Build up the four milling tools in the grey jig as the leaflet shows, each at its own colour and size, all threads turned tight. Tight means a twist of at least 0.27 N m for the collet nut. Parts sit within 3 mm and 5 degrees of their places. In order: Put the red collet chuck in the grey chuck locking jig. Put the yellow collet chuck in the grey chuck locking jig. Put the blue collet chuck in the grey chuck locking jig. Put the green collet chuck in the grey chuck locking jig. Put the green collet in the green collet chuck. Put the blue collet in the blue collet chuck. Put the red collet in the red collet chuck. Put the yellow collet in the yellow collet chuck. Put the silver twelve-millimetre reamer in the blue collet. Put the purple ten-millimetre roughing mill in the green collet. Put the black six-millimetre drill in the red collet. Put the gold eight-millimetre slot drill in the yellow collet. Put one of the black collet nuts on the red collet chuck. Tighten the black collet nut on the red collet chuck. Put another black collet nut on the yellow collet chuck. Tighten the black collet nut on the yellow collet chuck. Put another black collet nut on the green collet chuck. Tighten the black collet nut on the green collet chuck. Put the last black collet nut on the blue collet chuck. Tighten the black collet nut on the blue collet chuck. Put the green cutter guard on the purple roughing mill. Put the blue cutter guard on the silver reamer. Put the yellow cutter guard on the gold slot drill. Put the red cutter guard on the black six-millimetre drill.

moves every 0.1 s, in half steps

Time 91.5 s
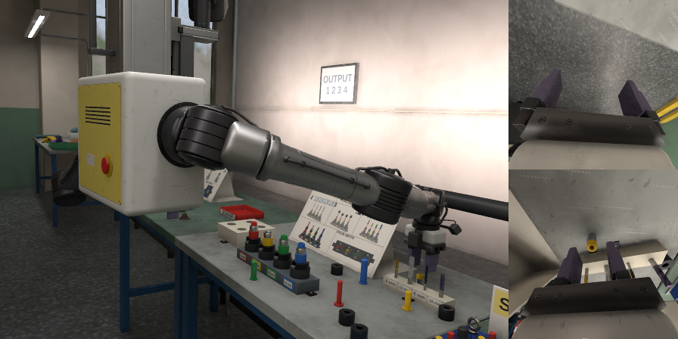C507 R617600526500600500548500412042e567539464 L429586598500600500562500421094e351565592

R498526502
R498528502
R500522500
R500514500
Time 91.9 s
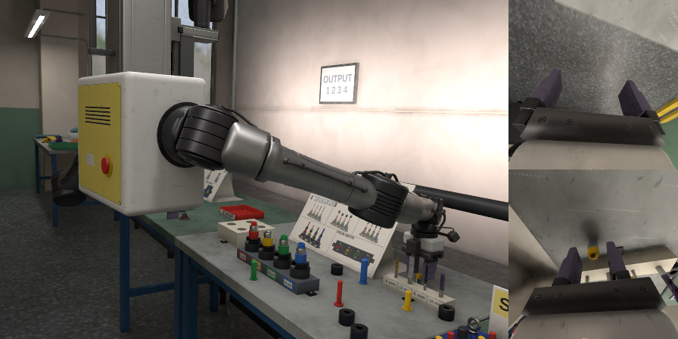C507 R617605527500600500548500412042e565541466 L428587598500600500562500421094e351565592

hold
R500502500
R500500500500500500468
hold
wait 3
